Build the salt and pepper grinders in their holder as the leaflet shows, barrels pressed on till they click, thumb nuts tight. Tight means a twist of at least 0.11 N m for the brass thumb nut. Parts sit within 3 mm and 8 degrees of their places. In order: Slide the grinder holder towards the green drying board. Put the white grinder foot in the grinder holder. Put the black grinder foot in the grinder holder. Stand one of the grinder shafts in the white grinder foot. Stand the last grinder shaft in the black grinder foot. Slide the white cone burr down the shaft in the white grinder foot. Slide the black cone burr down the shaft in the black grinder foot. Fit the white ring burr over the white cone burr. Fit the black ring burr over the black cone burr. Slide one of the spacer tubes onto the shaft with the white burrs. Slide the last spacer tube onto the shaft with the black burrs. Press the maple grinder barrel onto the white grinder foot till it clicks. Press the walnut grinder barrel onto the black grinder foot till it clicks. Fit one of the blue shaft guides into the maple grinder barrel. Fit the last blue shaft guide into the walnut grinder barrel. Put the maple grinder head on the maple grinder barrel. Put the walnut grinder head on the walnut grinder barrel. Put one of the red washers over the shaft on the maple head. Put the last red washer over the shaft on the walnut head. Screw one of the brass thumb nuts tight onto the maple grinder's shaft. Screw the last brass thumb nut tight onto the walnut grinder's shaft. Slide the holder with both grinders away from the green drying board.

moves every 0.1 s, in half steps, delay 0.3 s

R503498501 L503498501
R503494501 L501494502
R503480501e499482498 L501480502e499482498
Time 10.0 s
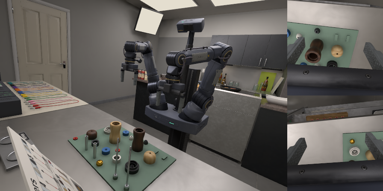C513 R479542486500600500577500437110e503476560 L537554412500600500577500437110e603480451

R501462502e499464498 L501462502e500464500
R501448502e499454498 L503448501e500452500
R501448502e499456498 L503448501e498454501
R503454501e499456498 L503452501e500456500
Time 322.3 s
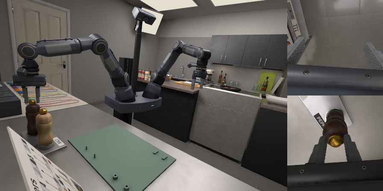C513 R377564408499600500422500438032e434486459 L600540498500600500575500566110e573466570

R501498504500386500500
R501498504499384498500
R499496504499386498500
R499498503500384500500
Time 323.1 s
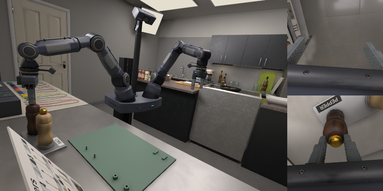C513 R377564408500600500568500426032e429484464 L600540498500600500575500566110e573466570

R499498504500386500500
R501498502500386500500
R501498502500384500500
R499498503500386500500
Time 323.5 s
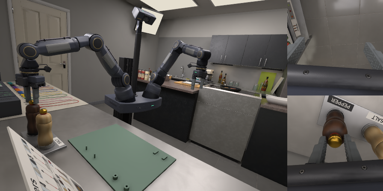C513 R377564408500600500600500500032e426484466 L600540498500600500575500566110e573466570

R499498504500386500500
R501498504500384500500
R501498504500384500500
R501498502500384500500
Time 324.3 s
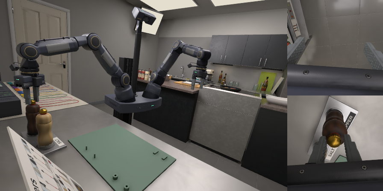C513 R377564408500600500483500598032e421484470 L600540498500600500575500566110e573466570

hold
R501496502500496500500
R499498503500500500483
R499498503
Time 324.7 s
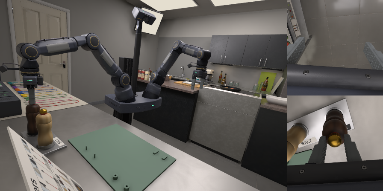C513 R377564408499600500437499577032e420484471 L600540498500600500575500566110e573466570

hold
hold
hold
R501504504
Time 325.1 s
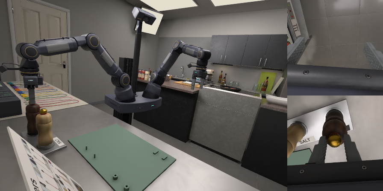C513 R377564408499600501436499577024e420484471 L600540498500600500575500566110e573466570

R501508504500508500500
R501510502500546500500
R501510502500588500500
R501510502500610500500
R499510504500618500500
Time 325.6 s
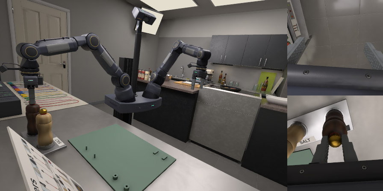C513 R377564408499600500441499580023e420484470 L600540499500600500575500566110e573466570

R499510504500618500500
R499510504500618500500
R501510502500616500500
R501510502500618500500
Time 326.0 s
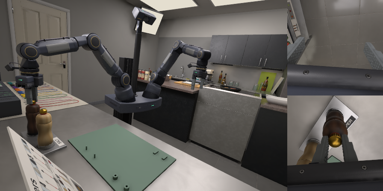C513 R377564408500600500524500597023e422484468 L601541498500600500575500566110e573466570

R499510504500618500500
R499510504500618500500
R499510504500616500500
R499510503500616500500
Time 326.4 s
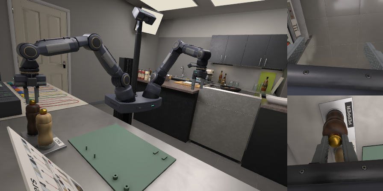C513 R377564408500600500582500557023e425484466 L601541498500600500575500566110e573466570

R499510503500618500500
R501510502500620500500
R501510504500618500500
R499510504500618500500
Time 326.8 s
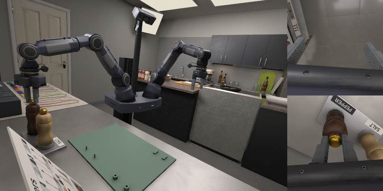C513 R377564408500600500598500479023e428484464 L601541498500600500575500566110e573466570

R499510504500620500500
R499510503500618500500
R501510502500620500500
R501508504500610500500
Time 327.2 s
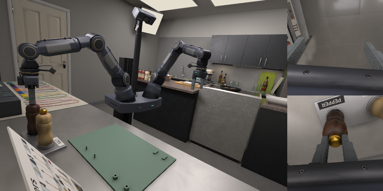C513 R377564408500600500542500409023e430485462 L601541498500600500575500566110e573466570

R501504504502572499500
R499498504502528499515
R499498504502506499509
R499498504500502500500
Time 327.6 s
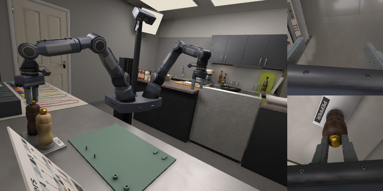C513 R377564408499600500472500404023e433486460 L600541498500600500575500566110e573466570

hold
R501496502
R501488502
R501480502
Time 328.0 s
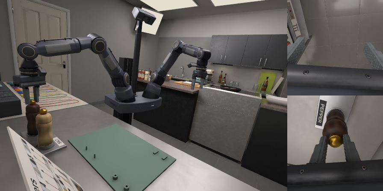C513 R377564408500600500470500405036e433486460 L600540498500600500575500566110e573466570

hold
R501492504
hold
hold
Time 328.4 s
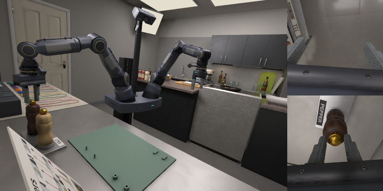C513 R377562408500600500470500405032e433485460 L600540498500600500575500566110e573466570

hold
R501498502500500500489
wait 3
R499498504
R499504504
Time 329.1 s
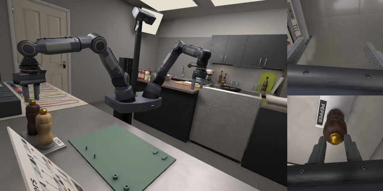C513 R377561408500600501469500405021e433485460 L600540498500600500575500566110e573466570

R499508504
R501510504
hold
hold
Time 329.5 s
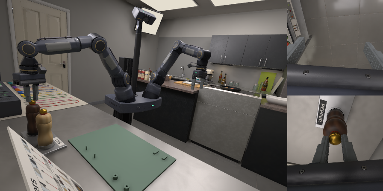C513 R377562408499600500469500405022e433485460 L600540498500600500575500566110e573466570

R501508502
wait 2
R501516504
R501522504500500500494
R503530501
R503536501
